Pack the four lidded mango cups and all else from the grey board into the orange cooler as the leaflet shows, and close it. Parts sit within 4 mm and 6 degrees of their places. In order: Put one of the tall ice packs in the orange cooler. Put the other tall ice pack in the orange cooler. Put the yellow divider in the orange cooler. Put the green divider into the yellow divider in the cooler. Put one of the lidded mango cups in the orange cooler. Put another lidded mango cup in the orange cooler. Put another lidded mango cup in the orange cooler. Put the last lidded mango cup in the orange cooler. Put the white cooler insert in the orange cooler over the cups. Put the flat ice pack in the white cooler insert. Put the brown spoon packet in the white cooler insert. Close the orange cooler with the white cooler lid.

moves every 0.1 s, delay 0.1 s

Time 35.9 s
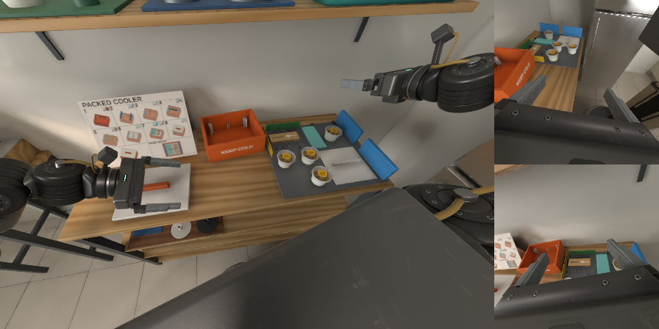C552 R580556370468537587594501535110e648526267 L455594306587543524520513403110e363594246

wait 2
R501501501500501501500
R503501502499504504500e498493500
R505502504498506507500e497488500
R507503505498508509500e495485501
R509504506498511510500e494482503
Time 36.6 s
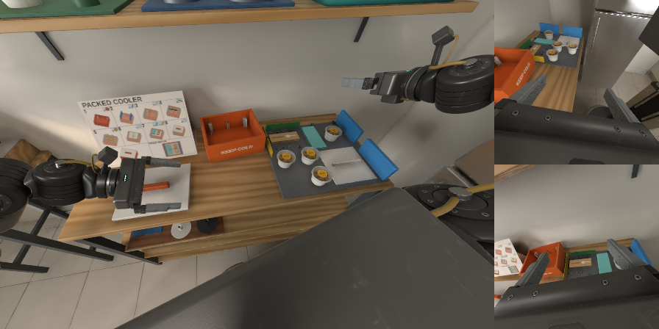C552 R582557372471537589596510527110e647522267 L455594306587543524520513403110e363594246

R511505507498513512500e492478504
R512505508498514514500e491476506
R514505509498516516500e489474509
R516506509499517517500e487472512
R517506508500517518500e484471515
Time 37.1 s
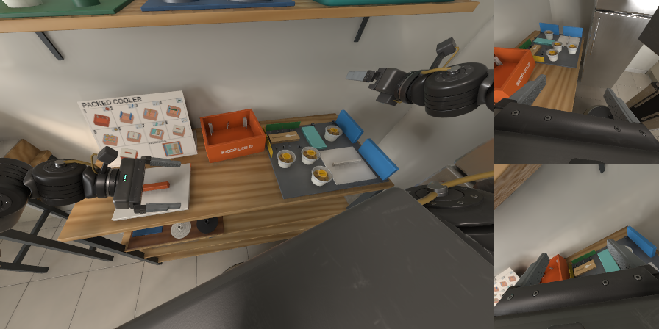C552 R589560376487534593593537500110e642509271 L455594306587543524520513403110e363594247

R517506507500517518500e483472517
R517506507501518517500e481473521
R516506506502517517500e479476524
R515506505503516516500e479478525
R514506504504515515500e479482526
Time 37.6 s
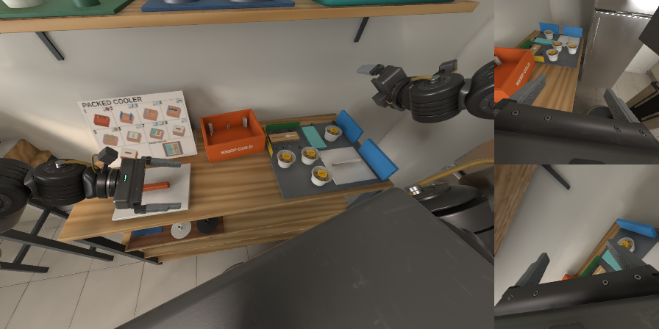C552 R598563380506531595572564474110e631495282 L455594306587543524520513403110e363594246

R512506504504514514500e480486526
R511505503504512512500e481488524
R508504502503510510500e484491521
R507504501503509509500e486494518
R505503500503507507500e489496515
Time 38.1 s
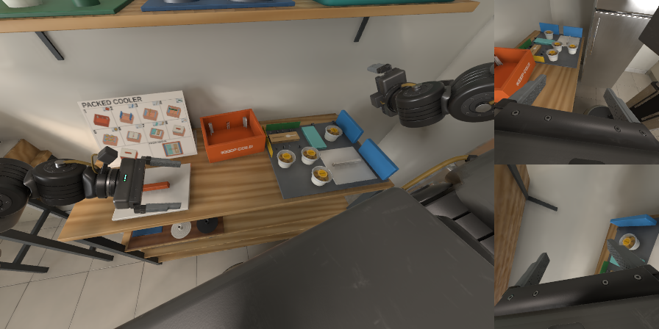C552 R603566381520528594550580466110e622489294 L455594306587543524520513403110e363594246

R504503500502504504500e492498511
R502501500501502502500e496499505
hold
hold
hold
B500500507
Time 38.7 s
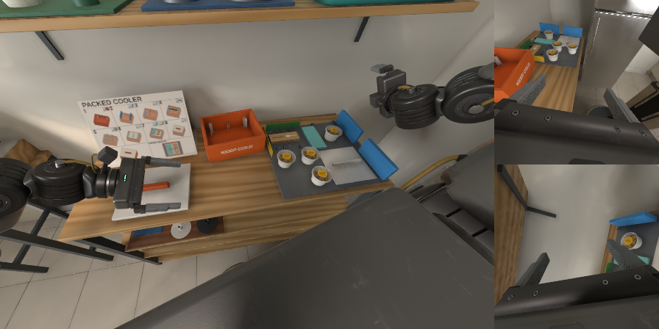C552 R604567382523527594545582466110e619488297 L455594306587543524520513403110e363594247

B500500522
R499500501 B500500540
R497499501 L497500499 B500500555
R496499500 B500500562
B500500560
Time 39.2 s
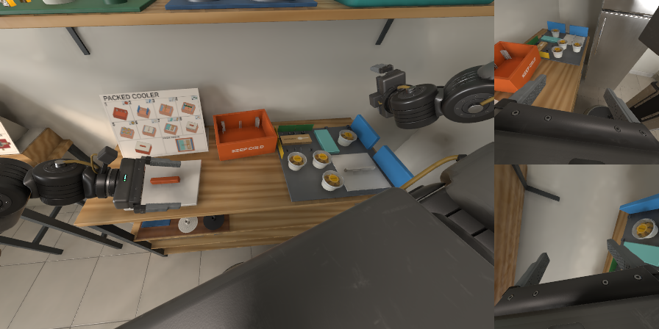C552 R604567382523527594545583466110e617488300 L454594306587543524520513403110e362594243

B500500551
B500500538
B500500518
R502500500 L502500500
R503500499 L502500501
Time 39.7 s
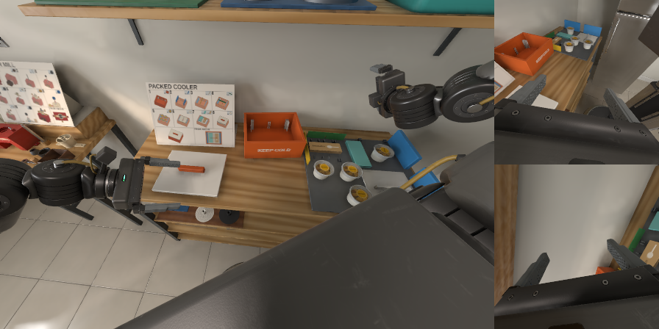C552 R604567382523527594545582466110e619488298 L454594306587543524520513403110e363594246

hold
hold
hold
hold
hold
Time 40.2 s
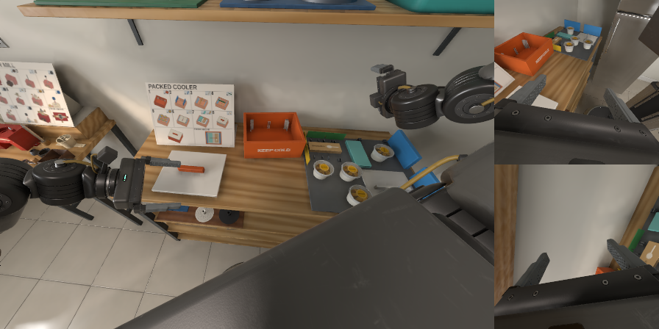C552 R604567381523527594545582466110e620488297 L455594306587543524520513403110e363594247

R499500501501500501500
R496500504502500503500
R493500508503500505500
R490500512504499508500
R486499516506499511500e515521505
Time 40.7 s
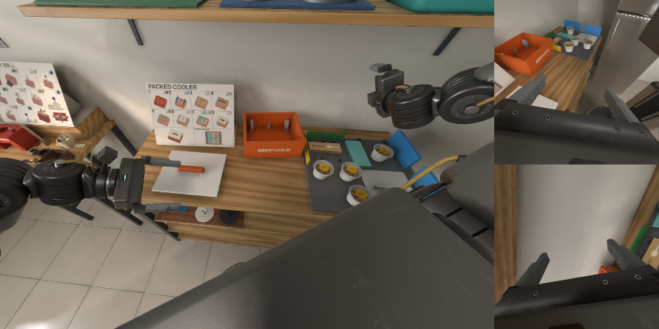C552 R602567384521525595540586468110e622492299 L455594306587543524520513403110e363594247

R485497518507500514500e517526506
R484495519509500516500e518530509
R483492521510501519500e520537509
R484491523511502521500e520542509
R487486524512503524500e520547508
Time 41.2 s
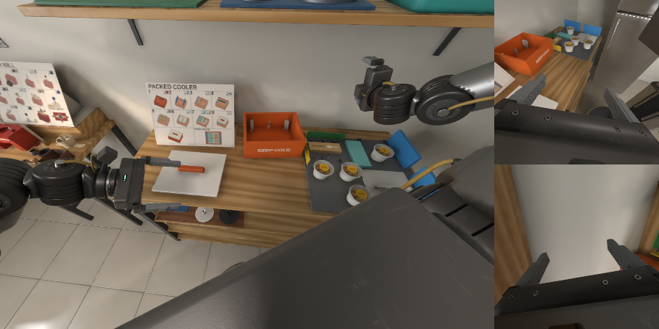C552 R593564394516515598513598483110e631509304 L455594306587543524520513403110e363594247

R492485523513504526500
R498482521513506529500
R506483519513507530500e512556505
R513482518514509532500e509563505
R523487515513511533500e506565503
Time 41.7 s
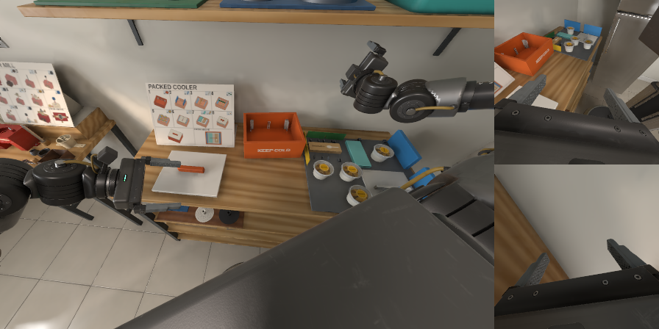C552 R592556405523502597462592507110e639539307 L455594306587543524520513403110e363594247

R534491511512513535500
R542497506512515536500e497561498
R549506501511516536500e495558496
R555515497509518535500e492556493
R558526492508519534500e488553491
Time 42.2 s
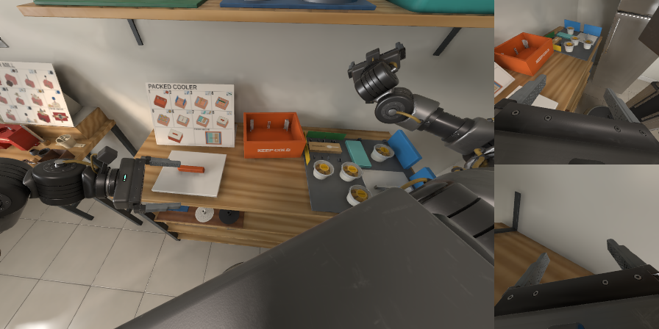C552 R613555409547505588421546539110e637574306 L455594306587543524520513403110e363594246

R559535486507520534500e485552490
R557545481506521534500e483548488
R553552477505521532500e482544487
R548558473503520530500e480542487
R541560470502519527500
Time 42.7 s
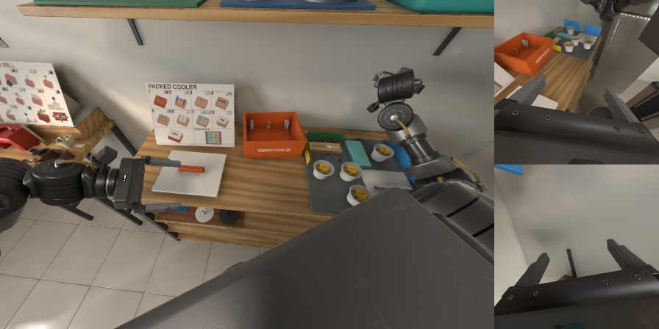C552 R643578400565532569430491570110e626602299 L455594306587543524520513403110e363594247

R534560469501519525500
R527560468500518522500
R520556469500516520500
R515550471499514517500
R510542475499511514500
